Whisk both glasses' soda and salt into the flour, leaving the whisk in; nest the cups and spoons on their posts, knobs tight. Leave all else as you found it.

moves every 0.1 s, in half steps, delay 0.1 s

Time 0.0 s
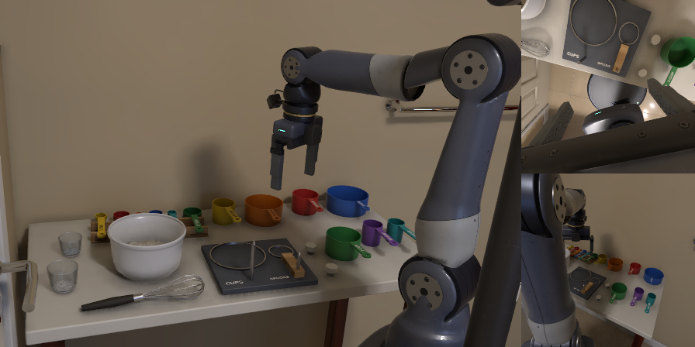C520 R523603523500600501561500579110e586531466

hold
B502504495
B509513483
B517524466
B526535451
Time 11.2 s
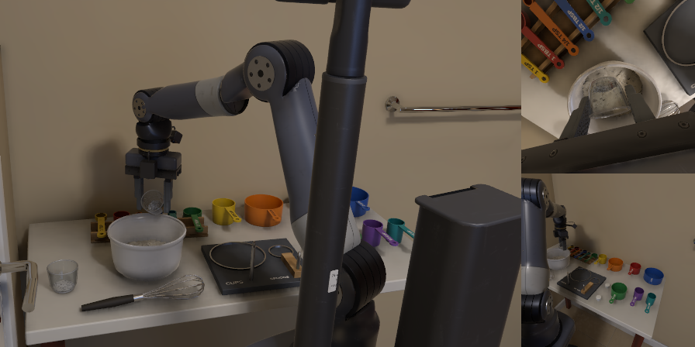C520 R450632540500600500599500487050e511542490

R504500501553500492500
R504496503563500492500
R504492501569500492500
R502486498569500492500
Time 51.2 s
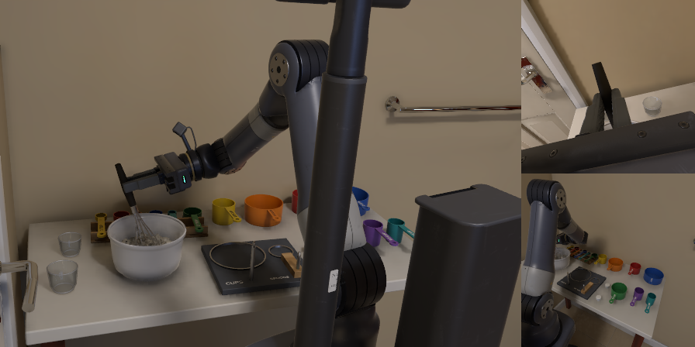C520 R438615529410522463462500592013e523542499

R530498455
R506500442
R474500448
R450500465
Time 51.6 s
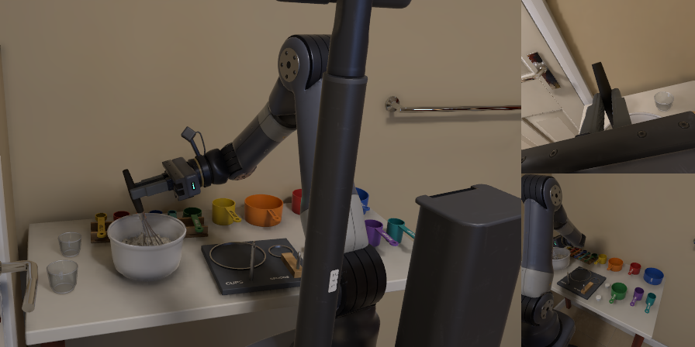C520 R439615518410523463462500592013e525539493

R441500498
R445498532
R470498559
R503498568
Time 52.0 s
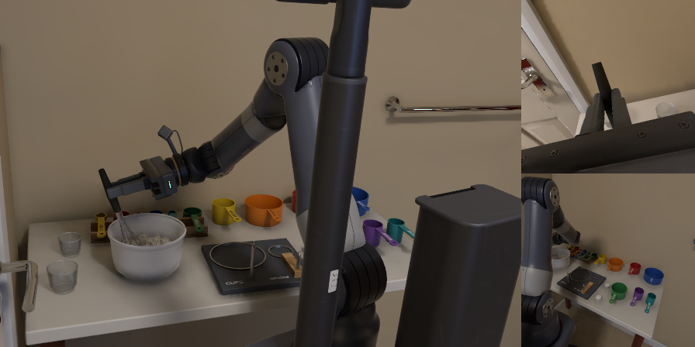C520 R429615523410523462461501592013e519542497

R538498557
R556498536
R542498517
hold
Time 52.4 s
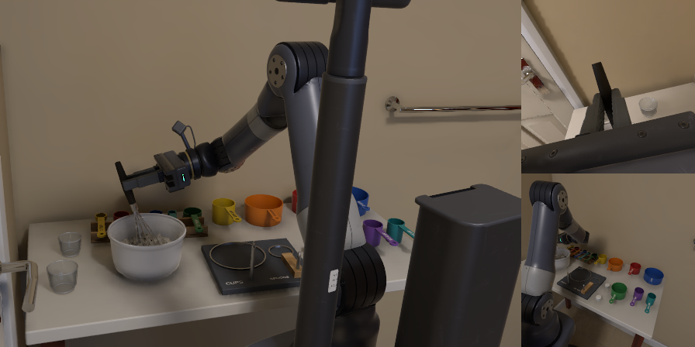C520 R437615532410522463462500592013e522543501

hold
hold
hold
hold
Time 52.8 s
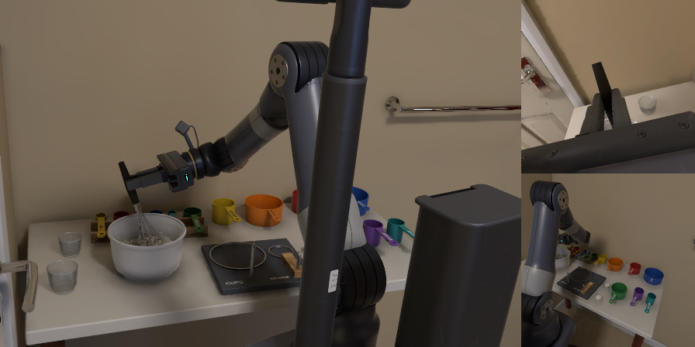C520 R437615532410522462462500592013e522543501

hold
hold
hold
R529498479
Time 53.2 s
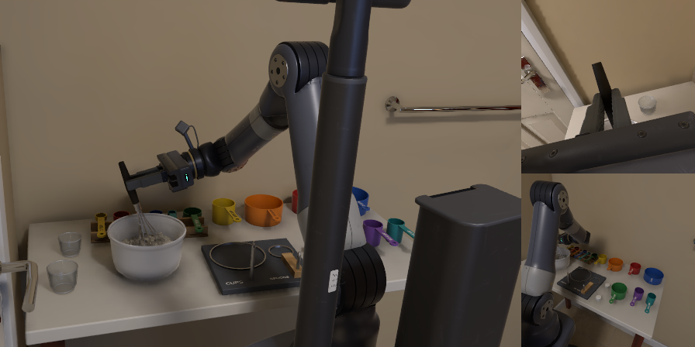C520 R437615532410522463462500592013e522543501

R549498459
R535498440
R501500433
R467500442
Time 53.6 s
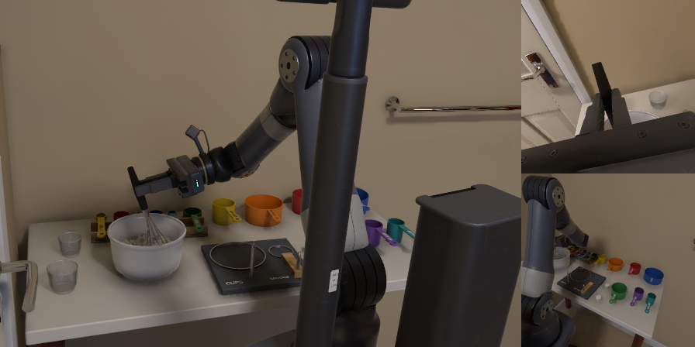C520 R442615521410523463462500592013e526539494

R446498467
R438500502
R444500534
R470498557
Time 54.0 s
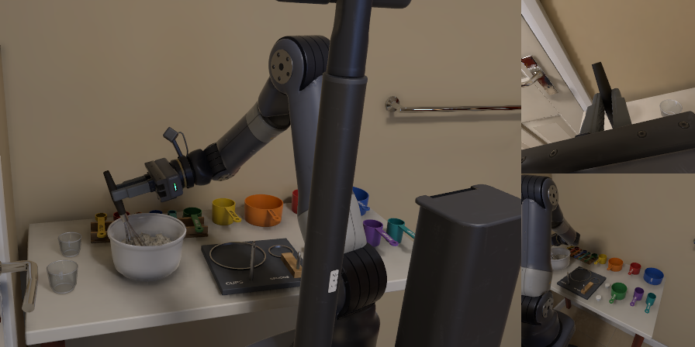C520 R431615518410523462461500592013e522540493

R501496566
R536498552
R558498528
R560498494
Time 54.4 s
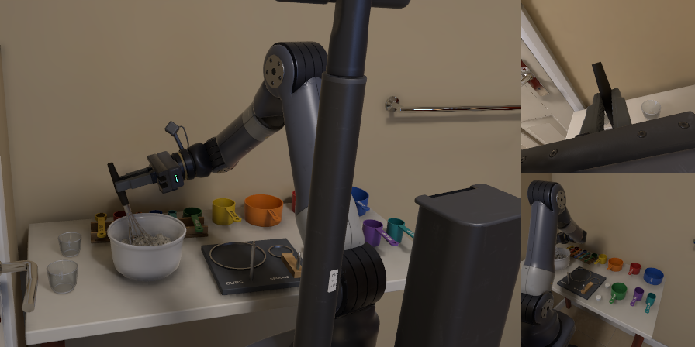C520 R435615530410522463462501592013e521543500

R550498467
R522500451
R498500449
R475500460
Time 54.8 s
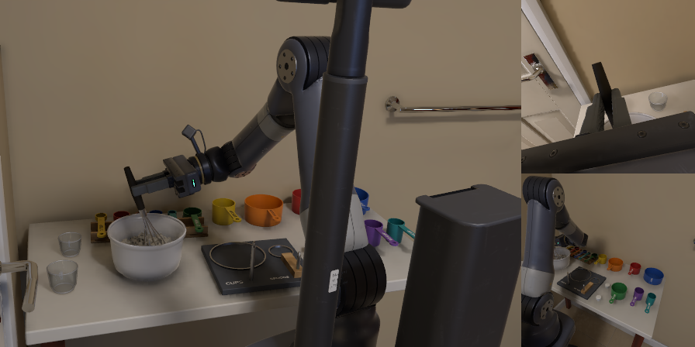C520 R441615522410523463462500592013e525539495

R463498480
R462498505
R471498523
R487498532
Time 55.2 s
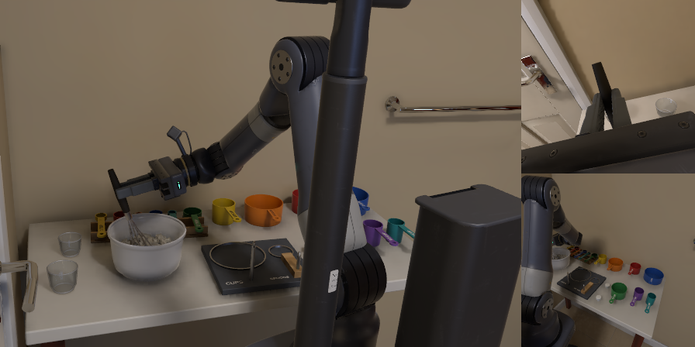C520 R433615522410523462461500592013e521541495

R506498532
R520498524
R526498511
R529498498
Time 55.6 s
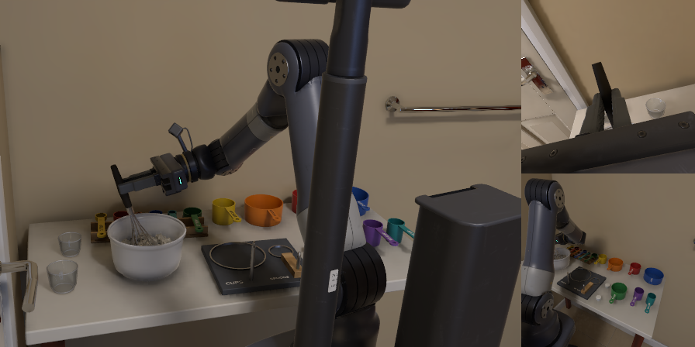C520 R435615527410523462462500592013e521542498

R526498485
R513500476
R502500472
R488498477
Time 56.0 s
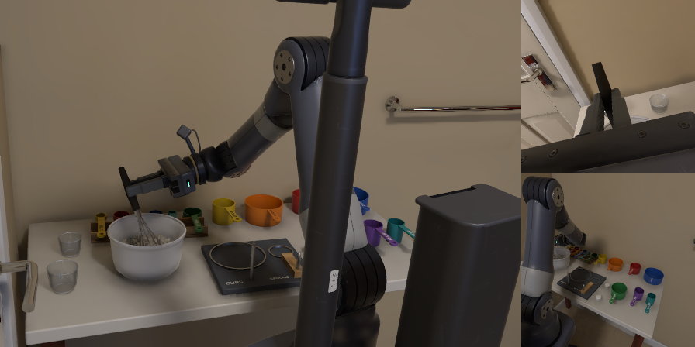C520 R438615523410523463462500592013e524540495

R478498485
R474498499
R473500513
R484500527
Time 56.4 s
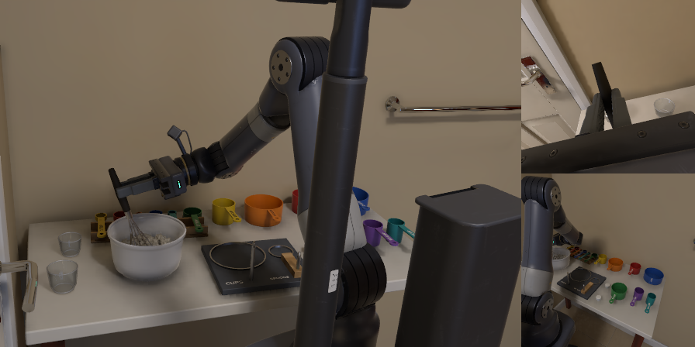C520 R433615522410523462461500592013e521541496

R499498535
R520496533
R536498524
R544498503
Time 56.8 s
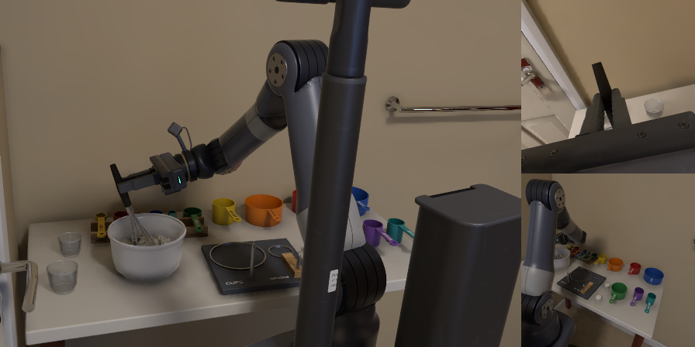C520 R435615528410523462462500592013e521542499

R545498479
R530498455
R508500442
R476500446
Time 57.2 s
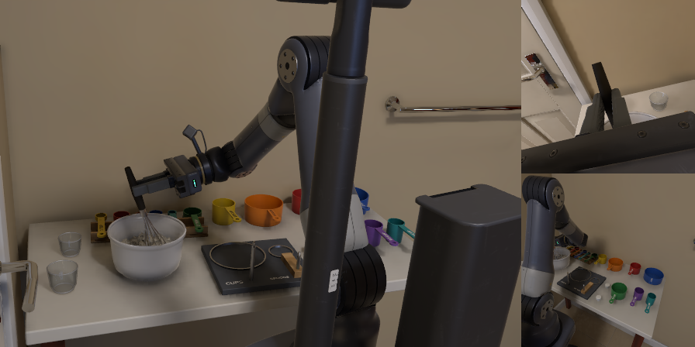C520 R442615521410523463462500592013e525539494

R450500465
R439500500
R445498532
R472498558
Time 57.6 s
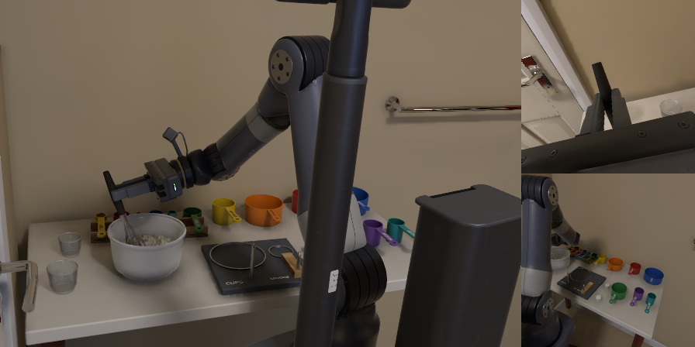C520 R430615520410523462461500592013e520541495

R503498568
R536498556
R559498532
R568498497
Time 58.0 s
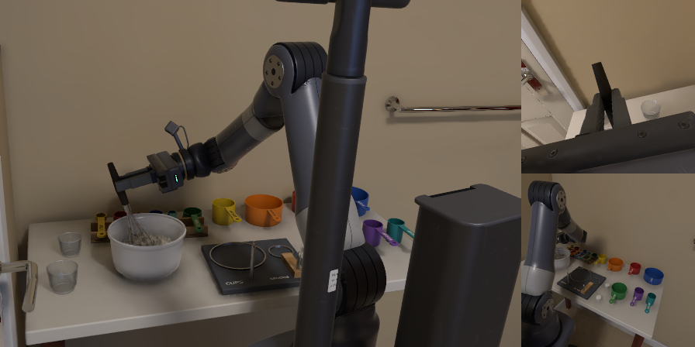C520 R433615530410522462461501592013e519543500

R557500469503500496500
R512512462508500481500
R469526469515498464500
R450536476518498453500
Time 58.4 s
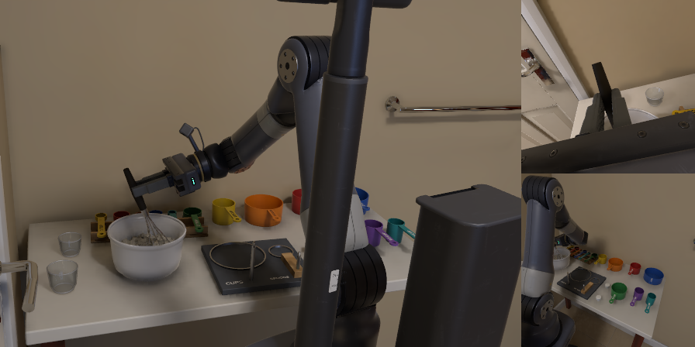C520 R439618525414536464461500592013e524539494

R451542480520500451500
R455548481520502451500
R460550484520502451500
R470544488519500459500
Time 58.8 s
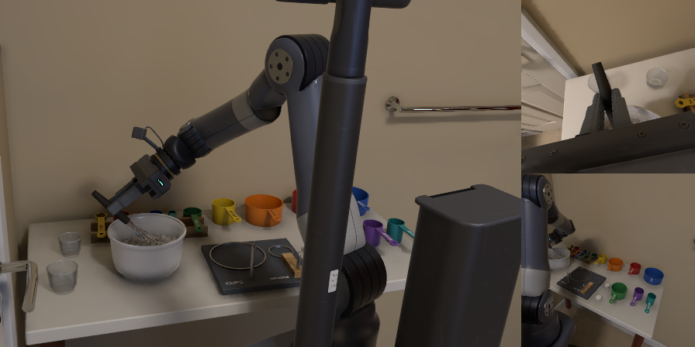C520 R428628520433569472461500592013e518539488

R477536491515500466500
R489522496508500481500
hold
R504498499
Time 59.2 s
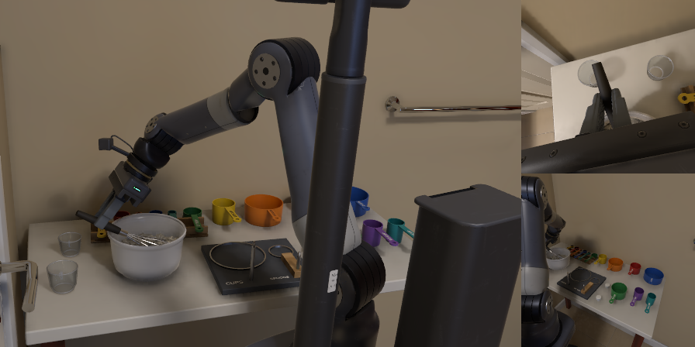C520 R424633519444580477461500592013e513541488

hold
R502498498500500498500
hold
hold
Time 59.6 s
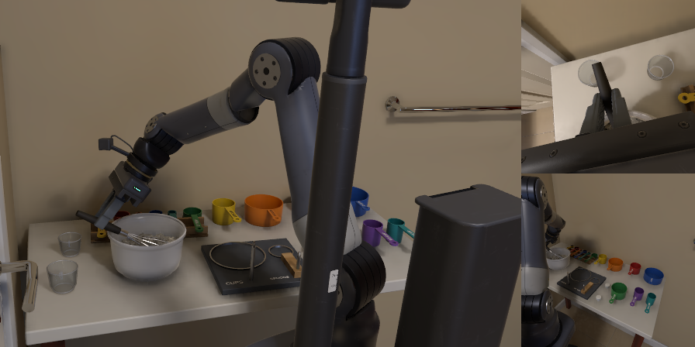C520 R424633519445580477461500592013e513541488

R504498501
hold
hold
hold
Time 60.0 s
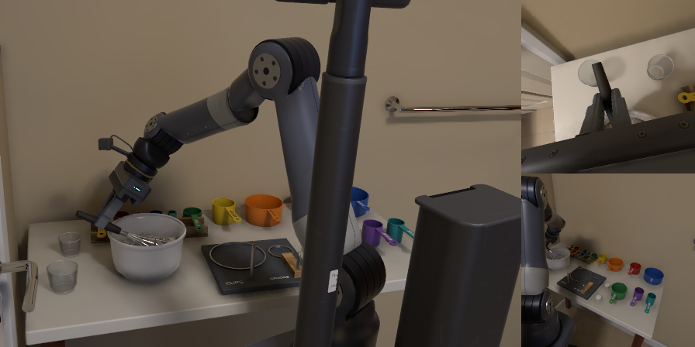C520 R424633519445580477461500592013e513541488

hold
hold
hold
hold
